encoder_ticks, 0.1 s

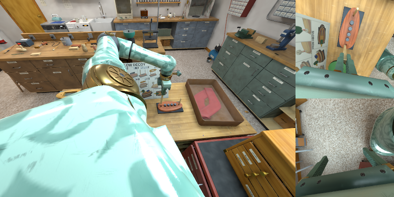R joints -39 0 8 104 19 -100 36, 16 -340 734, -37 -26 -89, 9 94 -31, 110. L joints 54 90 -71 111 107 -85 31, 324 476 1014, -1 0 -100, -27 -96 0, 9. Torso joints 449. Base. Head 69 48. Camera 61 73 1484, 24 62 -75, 93 -36 0
1609,2047,2141,3232,2259,905,2462,110,2659,3073,1235,3316,3264,1085,2403,9,449,0,0,2048,2835,2599

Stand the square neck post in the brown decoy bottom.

1609,2047,2141,3232,2259,905,2462,110,2644,3063,1224,3320,3236,1114,2409,0,449,0,0,2048,2834,2599
